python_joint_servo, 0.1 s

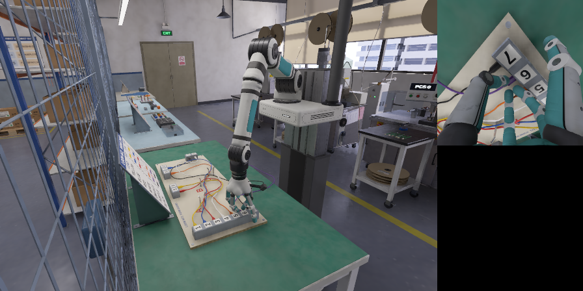R joints -32 60 97 1 22 39, 500 277 852, 0 0 -100, 99 -13 0, 15, tips 0 -15 145, 89 -29 145, 6 13 144, -12 12 146, -89 -29 145. Torso joints 856. Base. Camera 883 987 1443, -36 -86 -36, -92 40 -4
arm.servo_j([-0.559, 1.055, 1.694, 0.009, 0.390, 0.680])
arm.gripper.move(0.015)
arm.move_thumb(0.000, -0.015, 0.145)
arm.move_index(0.089, -0.029, 0.145)
arm.move_middle(0.006, 0.013, 0.144)
arm.move_ring(-0.012, 0.012, 0.146)
arm.move_little(-0.089, -0.029, 0.145)
torso.move(0.856)
base.move(0.000, 0.000, 0.000)

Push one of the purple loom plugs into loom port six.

arm.servo_j([-0.543, 0.962, 1.778, 0.009, 0.399, 0.651])
arm.gripper.move(0.016)
arm.move_index(0.095, -0.031, 0.141)
arm.move_middle(0.009, 0.014, 0.146)
arm.move_little(-0.096, -0.031, 0.141)
